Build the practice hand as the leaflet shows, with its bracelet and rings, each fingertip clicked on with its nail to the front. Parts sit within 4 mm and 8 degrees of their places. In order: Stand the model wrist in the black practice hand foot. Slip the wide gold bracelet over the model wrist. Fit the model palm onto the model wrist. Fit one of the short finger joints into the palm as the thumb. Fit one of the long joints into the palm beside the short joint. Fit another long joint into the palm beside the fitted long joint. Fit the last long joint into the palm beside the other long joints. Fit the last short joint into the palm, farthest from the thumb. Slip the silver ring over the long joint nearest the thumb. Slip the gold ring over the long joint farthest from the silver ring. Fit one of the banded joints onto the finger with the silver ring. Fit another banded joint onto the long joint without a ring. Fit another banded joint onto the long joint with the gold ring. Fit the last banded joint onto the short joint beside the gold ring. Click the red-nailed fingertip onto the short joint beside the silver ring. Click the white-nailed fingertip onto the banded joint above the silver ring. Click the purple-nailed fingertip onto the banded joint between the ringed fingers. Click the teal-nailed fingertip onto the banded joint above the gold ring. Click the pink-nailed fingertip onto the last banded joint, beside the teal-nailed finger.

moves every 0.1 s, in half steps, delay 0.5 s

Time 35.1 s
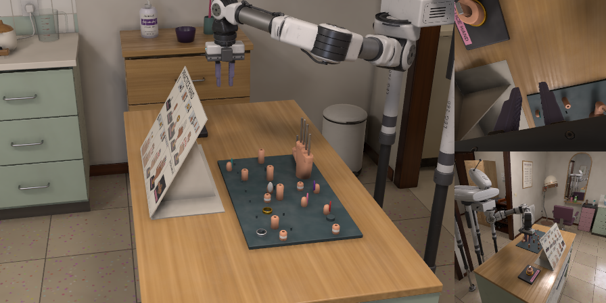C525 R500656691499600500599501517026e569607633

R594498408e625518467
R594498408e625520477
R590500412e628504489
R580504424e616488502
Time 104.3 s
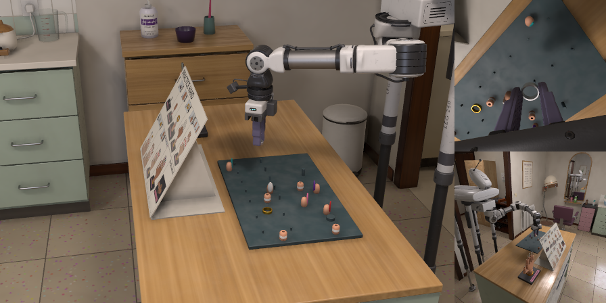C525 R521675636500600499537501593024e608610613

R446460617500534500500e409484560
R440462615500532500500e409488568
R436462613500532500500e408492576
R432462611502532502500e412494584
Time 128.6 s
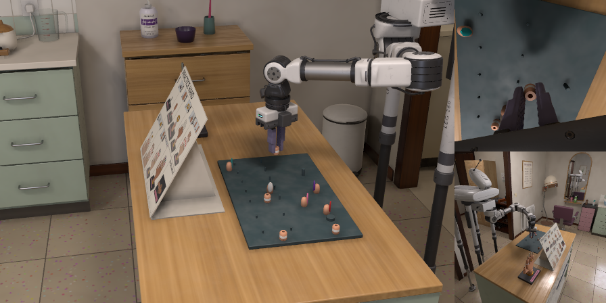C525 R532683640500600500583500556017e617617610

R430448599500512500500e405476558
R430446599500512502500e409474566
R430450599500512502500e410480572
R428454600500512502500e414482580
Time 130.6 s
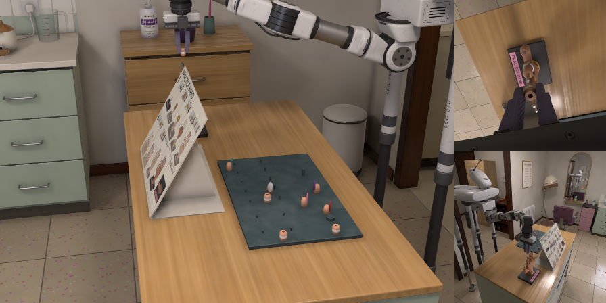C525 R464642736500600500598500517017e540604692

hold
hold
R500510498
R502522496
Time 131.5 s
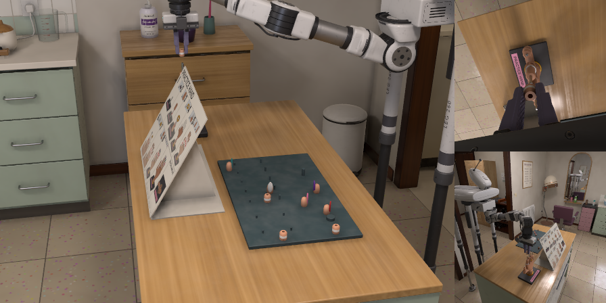C525 R463644736500600500598500517017e539605693

hold
R500500500
hold
hold
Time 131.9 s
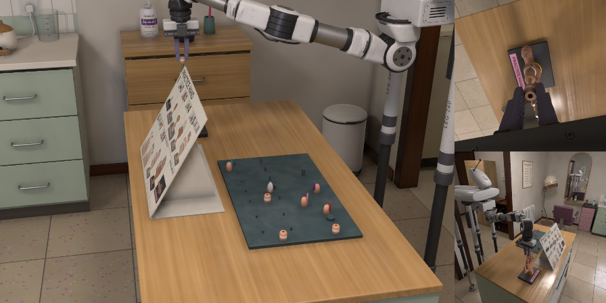C525 R463649736500600500598500517017e539607690

R500506500
R500514500
R500524500e500506492
R500530500e500506492
R500526500
R500518500500500500511
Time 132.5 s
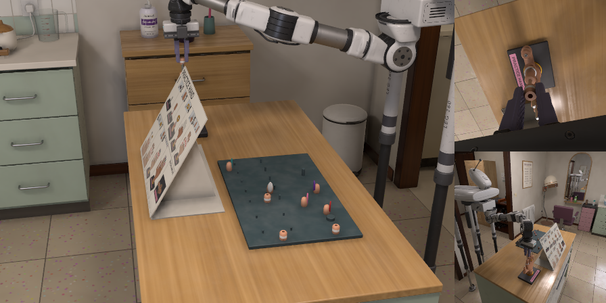C525 R463650735500600500598500518017e539608689

R500510500
hold
R500502500
hold
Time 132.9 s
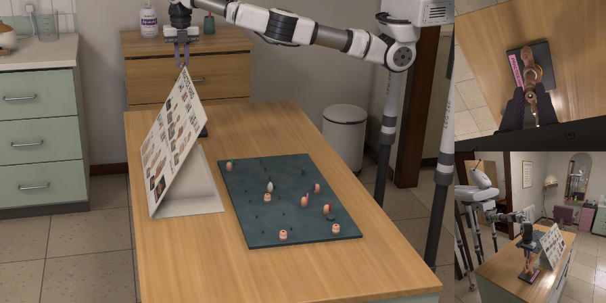C525 R463654735500600500598500518017e539609688

hold
hold
hold
hold
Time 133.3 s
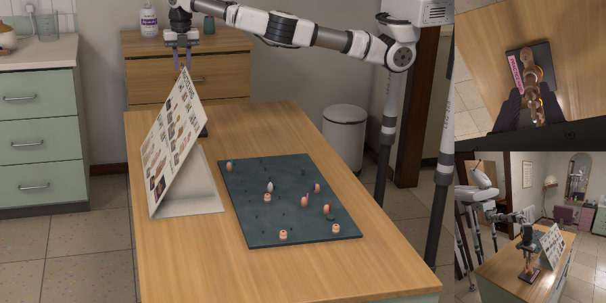C525 R463657736500600500598500517028e539610688

R500488500
R500472498500500500504
R506456494
R514450484500498500500
R535458461500494500500
R555474437500488500500e530470401
R572496414500486500500e545476373
R578510402500484500500e555486367
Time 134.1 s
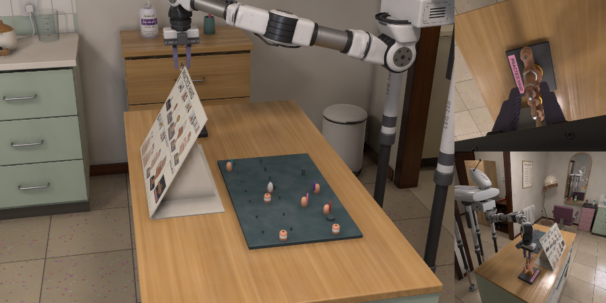C525 R463653735500600500598500518028e539608688

R580524396500482498500e563498371
R578528396500482498500e571500381
R574534394500484498500e576504392
R570532391500484498500e580510400
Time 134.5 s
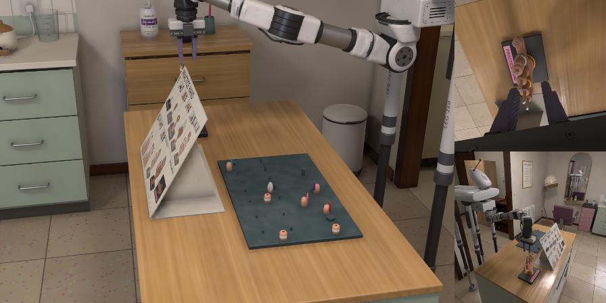C525 R470646728500600500598500522032e542604677

R568534389500482498500e584512408
R564536387502482498500e588514416
R560542387502484498500e588516426
R554544387500484498500e585520436
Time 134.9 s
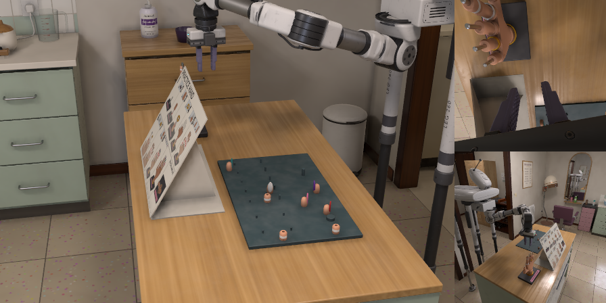C525 R486650708499600500594501533032e555602651

R550548389500484498500e585522444
R548548387500482500500e585526450
R544548385500482500500e581526458
R542548385498484500500e575528466
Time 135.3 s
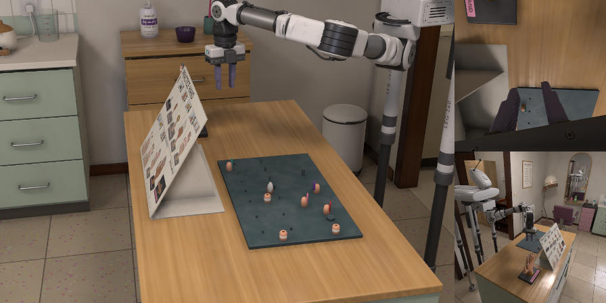C525 R500657685499600500590501544032e572604631

R538548383498484500500e573526472
R534548383500484500500e564526477
R531546381500484498500e558528481
R527546381500484500500e550530485
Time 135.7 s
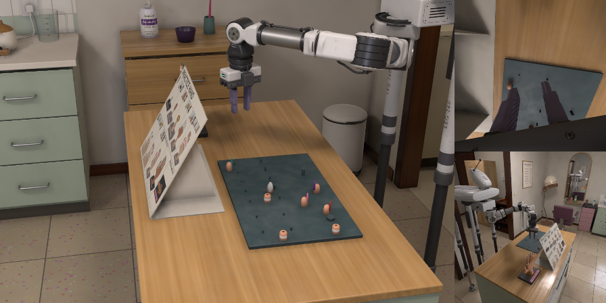C525 R510666662500600500584500555032e590609619

R525548378500484500500e540528489
R523548380498486500500e528524493
R516546394498486500500
R512542414498488500500
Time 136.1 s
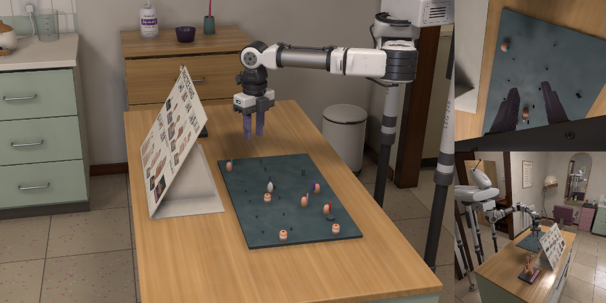C525 R519676637500600500577500564032e606615613

R505534448500492500500
R503526476
R500516494
R500508498
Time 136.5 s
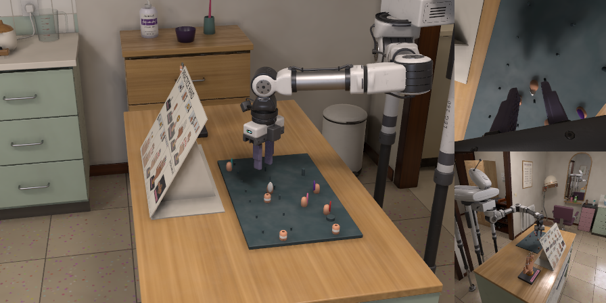C525 R524686612500600500569500572032e614621610

hold
hold
hold
R500512500
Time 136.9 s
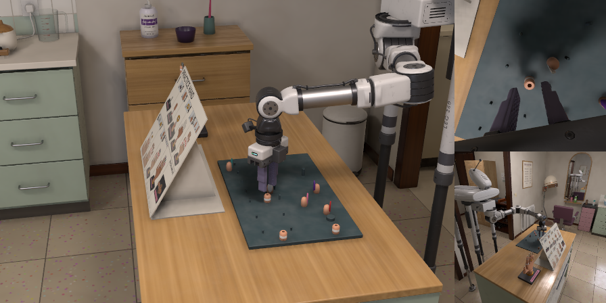C525 R526694600500600500565500576032e615626610

R500526500
R500532500e498508500
R500530500500500500468
R500518500
R500510502
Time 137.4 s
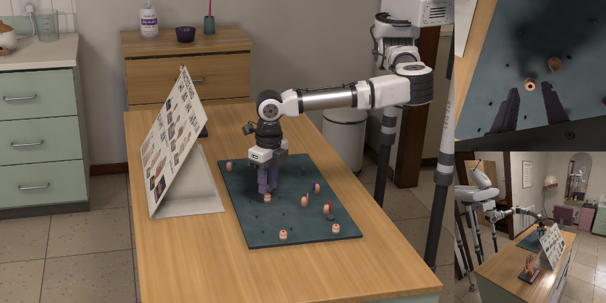C525 R526695600500600500565500576032e615627610

hold
hold
hold
hold
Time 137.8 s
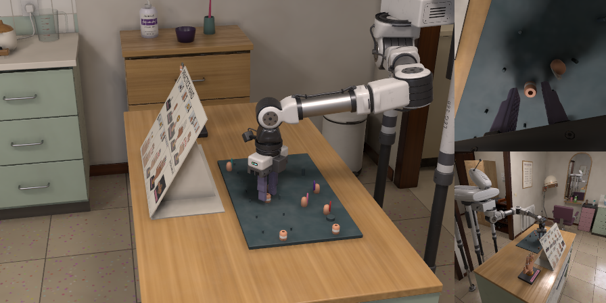C525 R526700600500600500565500576032e615629609

hold
R500488500
R498474502
R492454516500502500500
R483438534500504500500
R473424555500508500500e482460506
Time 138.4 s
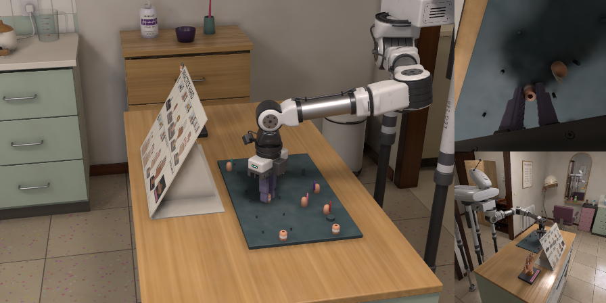C525 R526702600500600500565500576017e615629609

R466416573500512500500e470452509
R462412581500514500500e464448513
R462412583500512500500
R462408581500512500500
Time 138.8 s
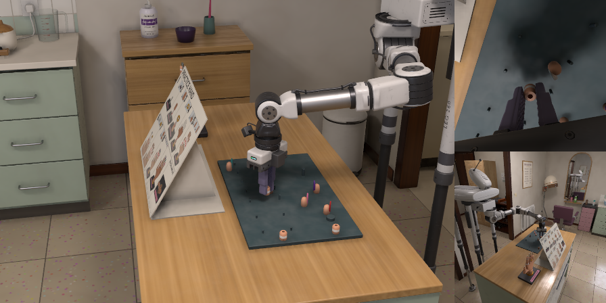C525 R525695602500600500565500576017e614627610

R462410581500512498500e450454523
R458414585500514498500e445456527
R456422591500514500500e441460531
R454434597502516500500e437466535
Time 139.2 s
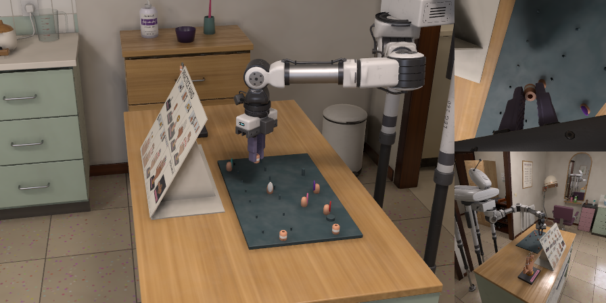C525 R518677617500600500571501570017e609618611

R452444603502516500500e433470539
R450450607500516500500e427474544
R448452607500516500500e427476550
R448452607500516500500e427478556
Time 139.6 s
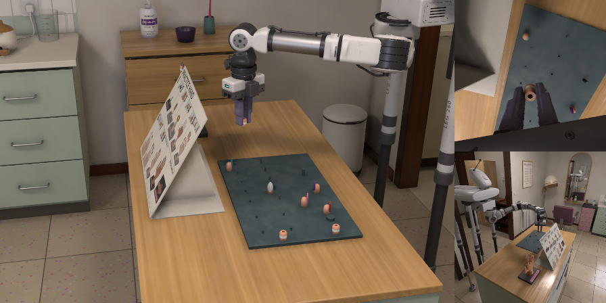C525 R509659634500600499577500563017e599609616

R450452607500516500500e429478563
R450454609500516502500e429480569
R450458609500516502500e428484574
R448468611500518500500e428490582
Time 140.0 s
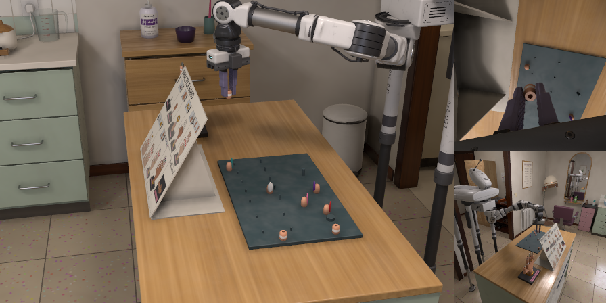C525 R499647656500600500584500554017e585602624

R446478613500518500500e430494589
R446496615500518502500e432504593
R446512615500518502500e438512595
R446524613500518500500e444520599
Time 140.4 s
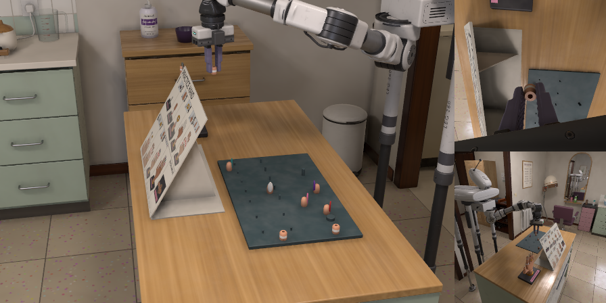C525 R489638678500600500590500544017e570597637

R446526611500516500500e448522605
R452526599500514502500e458522597
R460524581500512502500e468522587
R473516555500510502500e481516564
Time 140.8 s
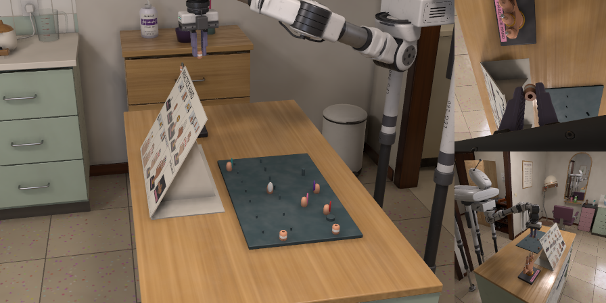C525 R476635705500600500595500530017e552597660

R483510532e491510538
R492504514
R496502506
R498500502500502500500
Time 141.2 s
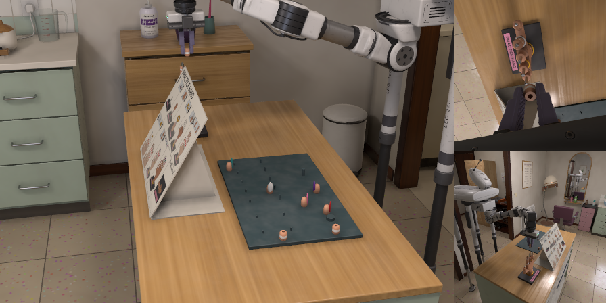C525 R467639724501600500598500521017e544600677

R500500500
hold
hold
hold
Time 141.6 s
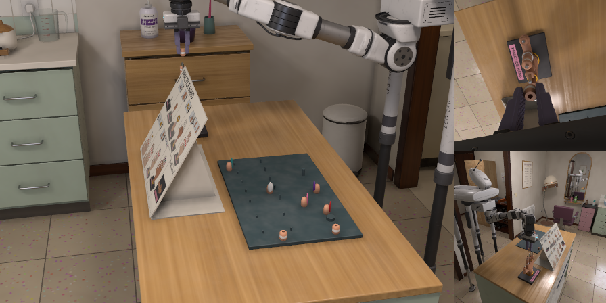C525 R464641730500600500598500518017e541603687

R500512498
R500524494
R500530494
R500526498
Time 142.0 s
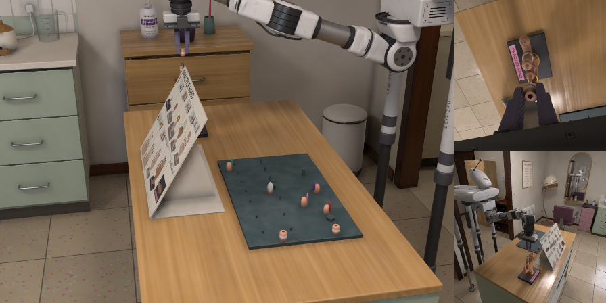C525 R464641730500600500599500517017e541603687

R500522500
R500518500
hold
R500504500
hold
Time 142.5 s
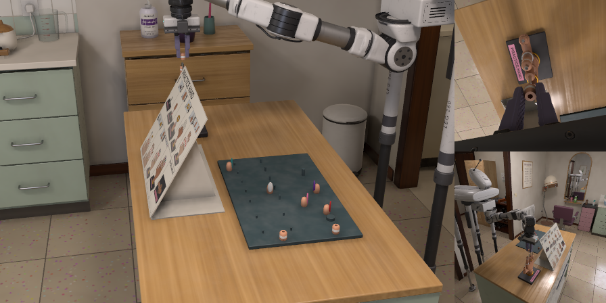C525 R464645729500600500599500517017e540605685

hold
R500506500
R500514500
R500526500
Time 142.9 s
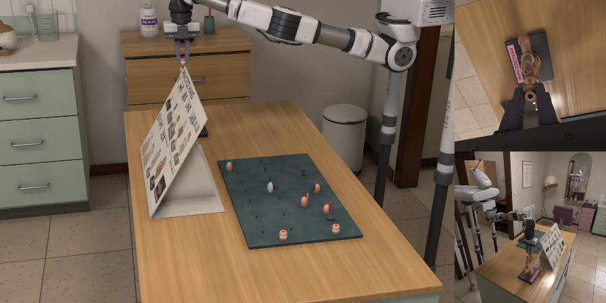C525 R464649729500600500599500517017e540607684

R500530500e500506492
R500526498
R500516500500500500511
R500510500
hold
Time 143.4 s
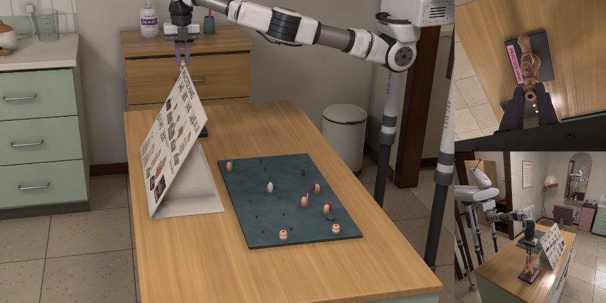C525 R464651729500600500599500517017e540607683

hold
hold
hold
hold
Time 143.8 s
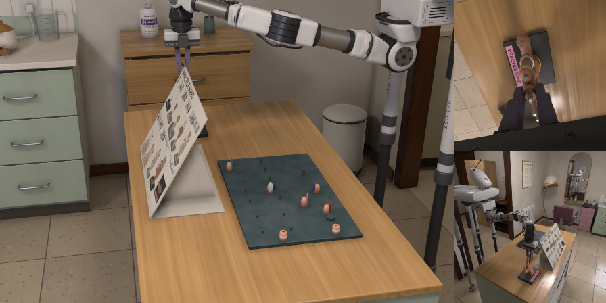C525 R464655729500600500599500517018e540609682

R500488500
R502472498500500500504
R508456494500498500500
R516452486500496500500
R531464473500492500500
R543482461500488500500e525480433
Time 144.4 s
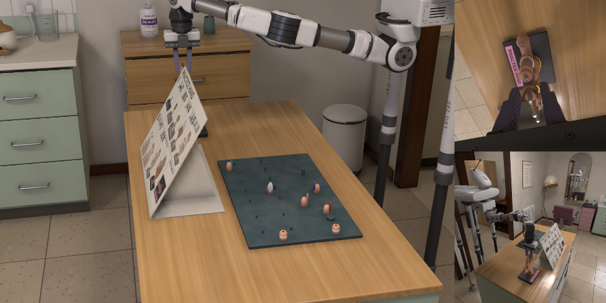C525 R464655729500600499599500517028e540609682

R555500447500486500500e536482411
R565510439502484500500e544486401
R578520424502482500500e554494389
R586528410500480498500e568496385
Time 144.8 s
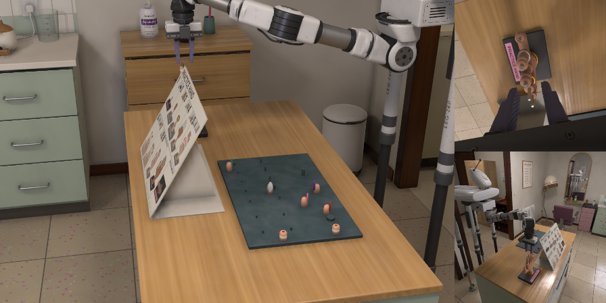C525 R466647727500600500598500519032e541606681

R588532400500478498500e578502386
R586532398500476498500e584502396
R582534394500476498500e590506404
R580534392500476498500e596508412
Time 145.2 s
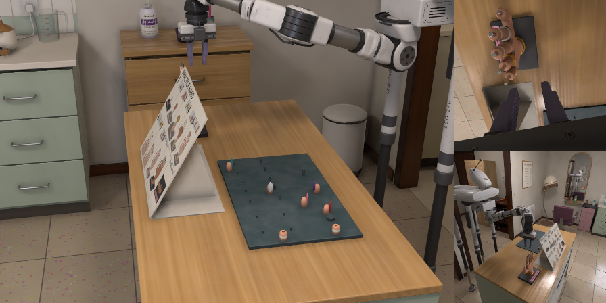C525 R478647716499600500596501529032e548602664

R576534390502476498500e600512420
R570534387500476498500e602512430
R564534383500474498500e601514440
R561534381500474500500e601514450
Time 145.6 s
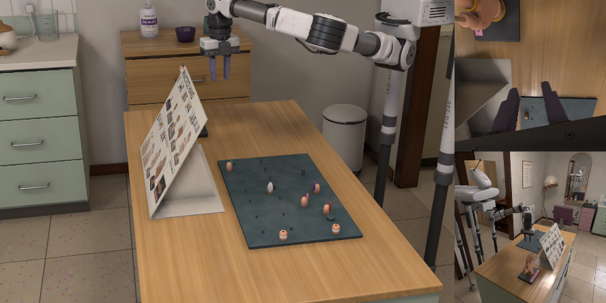C525 R496654696499600500590501544032e563602641

R557534379500476500500e601520456
R553534379500476498500e593520466
R547534377500474498500e585520474
R541534375500474500500e578522480
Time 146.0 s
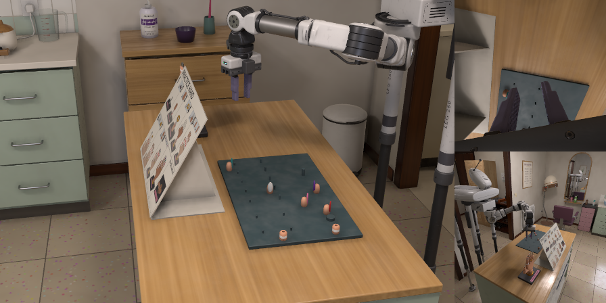C525 R512661673500600500581500559032e584604624

R537534373500476500500e566522485
R533534371498476500500e554522489
R527534371498476500500e538520493
R521534370498476500500e528526493
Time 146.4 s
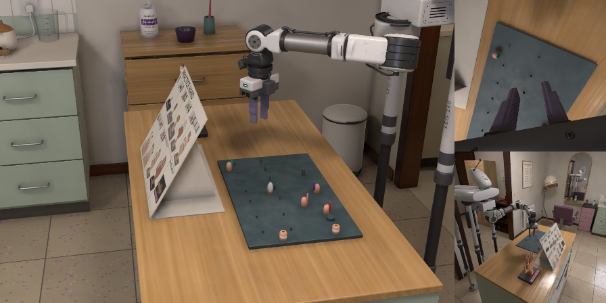C525 R523668648500600500569500572032e605608615

R517534368500476500500e514526494
R511532366500476500500e502524496
R507532368498476500500e488524498
R501530368498476500500e470528497
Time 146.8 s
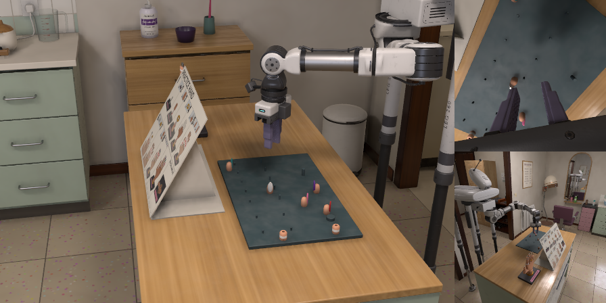C525 R531675621500600500555500584032e619612611

R497532368498478500500e456530499
R493532370498478500500e442532503
R490534386498480500500e432530507
R490532406498484500500
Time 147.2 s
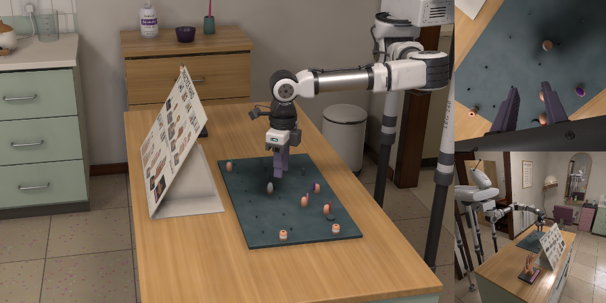C525 R534682594500600501540499592032e623618610

R491528442498490502500
R493524474
R494514492498498500500
R496508496
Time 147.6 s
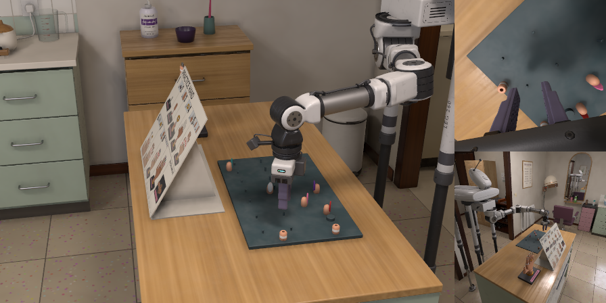C525 R534689564500600501523499597032e611626610

hold
hold
hold
hold
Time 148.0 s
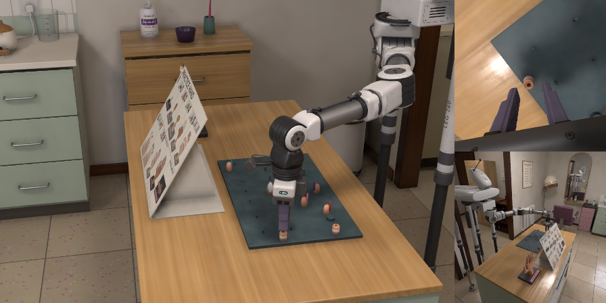C525 R533694556500600501518500598032e604629611

R500512502
R500524502
R500532502
R500528500500500500468
R500518500
